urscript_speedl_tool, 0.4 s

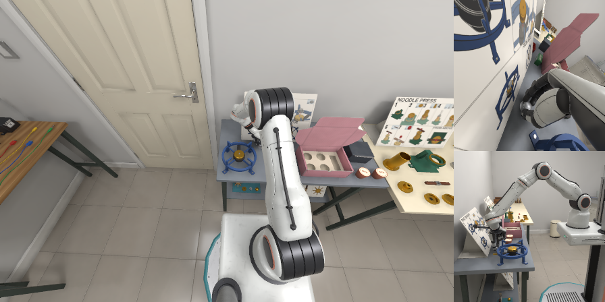R 215 807 637, 5 100 -1, 99 -5 -14, 17, tips 21 49 176, 34 87 178, 8 88 177, -14 59 81, -31 59 74. Base. Camera 829, 0 81 58, 100 0 0

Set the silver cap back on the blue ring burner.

speedl(in_tool([-0.005, -0.001, -0.077, 0.00, 0.00, -0.13]), a=5)
rq_move(250)
set_thumb([0.000, 0.000, 0.000])
set_index([0.000, 0.000, 0.000])
set_middle([0.000, 0.000, 0.000])
set_ring([0.000, 0.004, -0.002])
set_little([0.000, 0.000, 0.000])
set_base([0.000, 0.000, 0.000])
